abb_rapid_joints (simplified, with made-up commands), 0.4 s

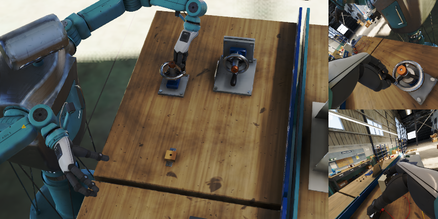R joints 23 113 24 133 60 -90 143, 452 -426 440, 87 -2 -49, 8 -98 18, 96, tips 15 -12 123, 21 106 124, 4 106 125. L joints 111 53 -102 69 134 -91 -89, 511 321 159, 0 0 -100, 26 97 0, 18, tips 15 -30 124, 24 -63 125, 6 -63 125. Torso joints 270. Base. Camera 852 -1076 1507, -20 63 -75, 97 22 -7
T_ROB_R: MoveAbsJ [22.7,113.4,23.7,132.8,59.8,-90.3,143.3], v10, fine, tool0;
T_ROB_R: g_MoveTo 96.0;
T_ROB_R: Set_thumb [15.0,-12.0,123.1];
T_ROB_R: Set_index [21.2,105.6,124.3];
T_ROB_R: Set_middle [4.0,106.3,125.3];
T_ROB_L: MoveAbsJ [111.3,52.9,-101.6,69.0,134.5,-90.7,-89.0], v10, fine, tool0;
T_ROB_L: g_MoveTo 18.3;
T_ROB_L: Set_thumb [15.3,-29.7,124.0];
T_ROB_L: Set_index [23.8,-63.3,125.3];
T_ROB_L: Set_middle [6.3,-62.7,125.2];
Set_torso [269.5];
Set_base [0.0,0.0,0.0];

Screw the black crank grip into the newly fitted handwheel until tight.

T_ROB_R: MoveAbsJ [22.9,113.4,23.7,132.9,59.9,-90.5,143.2], v10, fine, tool0;
T_ROB_L: MoveAbsJ [108.3,42.0,-98.9,55.9,130.2,-109.7,-115.1], v150, fine, tool0;
T_ROB_L: g_MoveTo 0.5;
T_ROB_L: Set_thumb [19.3,-62.7,110.1];
T_ROB_L: Set_index [21.8,-48.3,119.3];
T_ROB_L: Set_middle [5.4,-46.7,117.7];
